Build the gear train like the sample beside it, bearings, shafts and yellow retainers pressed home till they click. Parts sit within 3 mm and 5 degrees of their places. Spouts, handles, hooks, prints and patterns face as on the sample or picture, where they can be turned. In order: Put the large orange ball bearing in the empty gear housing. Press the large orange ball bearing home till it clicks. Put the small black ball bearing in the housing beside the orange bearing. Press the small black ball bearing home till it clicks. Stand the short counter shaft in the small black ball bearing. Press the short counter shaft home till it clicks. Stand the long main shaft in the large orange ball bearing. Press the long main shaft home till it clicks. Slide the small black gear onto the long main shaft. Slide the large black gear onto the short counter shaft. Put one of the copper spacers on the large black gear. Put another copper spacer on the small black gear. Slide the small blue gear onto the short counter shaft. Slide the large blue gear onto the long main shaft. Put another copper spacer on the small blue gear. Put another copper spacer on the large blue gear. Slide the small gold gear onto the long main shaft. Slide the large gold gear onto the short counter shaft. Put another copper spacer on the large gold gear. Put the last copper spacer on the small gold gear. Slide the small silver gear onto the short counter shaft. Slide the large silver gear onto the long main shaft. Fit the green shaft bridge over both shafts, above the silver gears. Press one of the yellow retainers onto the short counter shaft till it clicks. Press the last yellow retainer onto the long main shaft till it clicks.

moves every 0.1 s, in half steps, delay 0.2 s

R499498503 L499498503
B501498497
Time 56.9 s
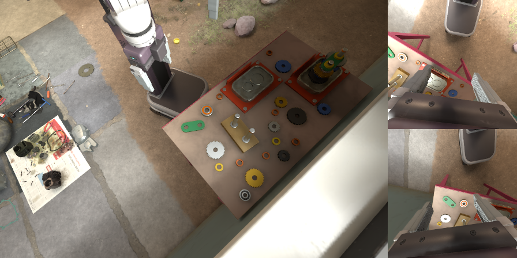C570 R466606334500600501544499590094e455484357 L514603394500600500543500590094e498489432

B505493487
B511486475
B516478463
B519471453
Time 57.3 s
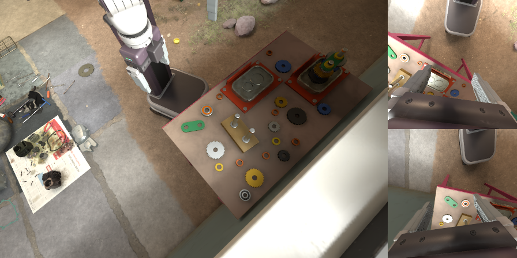C570 R463606332500600501546500589094e453484355 L513602391500600499546500589094e498489429

B523466443
B526462435
B527459430
B528456427
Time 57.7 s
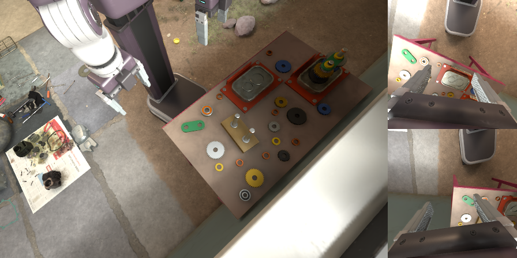C570 R448606313500600501559499581094e443484340 L506603363500600500559500581094e497489407

B529455425
B529455425
B528457428
B526461433
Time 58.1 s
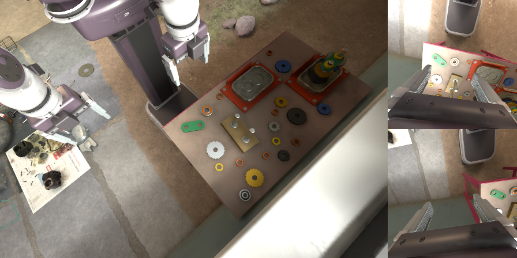C570 R419606292500600501576499565094e421484320 L487603328500600500576500565094e488489373

B523465440
B520470449
B516476459
B512483470
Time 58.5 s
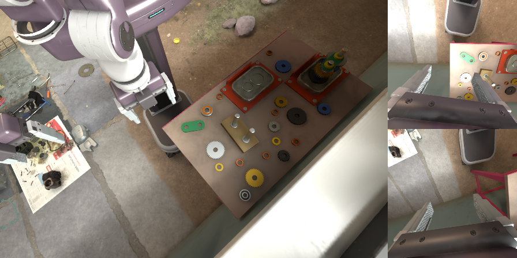C570 R391606280500600501587499549094e397484306 L465603301500600500587500549094e474489344

B508490483
hold
hold
hold
